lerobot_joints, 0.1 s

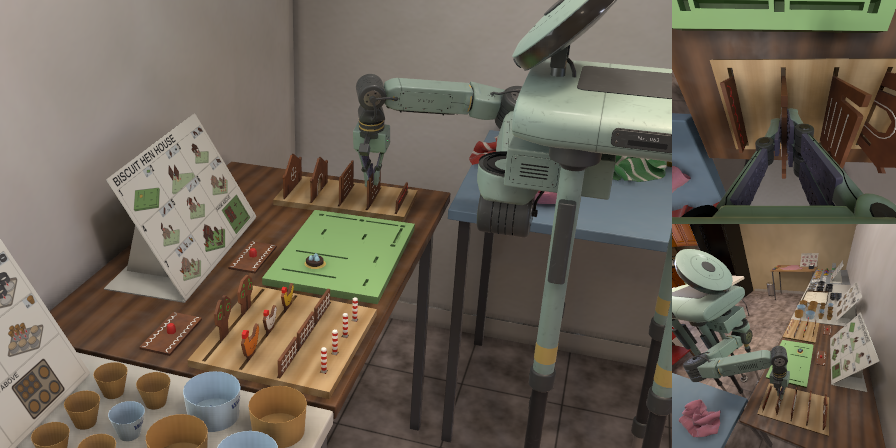R joints 90 106 -77 112 -80 99 -69, 601 -268 81, 1 -17 -99, 100 4 0, 6. Torso joints 555. Base. Camera 57 1610 926, 29 -85 -45, -95 -33 1
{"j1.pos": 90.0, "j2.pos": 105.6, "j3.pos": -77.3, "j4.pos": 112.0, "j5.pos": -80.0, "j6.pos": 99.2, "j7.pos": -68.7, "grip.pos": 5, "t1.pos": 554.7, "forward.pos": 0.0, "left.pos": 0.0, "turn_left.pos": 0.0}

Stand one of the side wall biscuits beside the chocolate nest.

{"j1.pos": 90.0, "j2.pos": 106.0, "j3.pos": -76.7, "j4.pos": 111.7, "j5.pos": -79.5, "j6.pos": 99.6, "j7.pos": -68.8, "grip.pos": 6, "t1.pos": 554.8, "forward.pos": -0.1, "left.pos": -0.1, "turn_left.pos": 0.0}
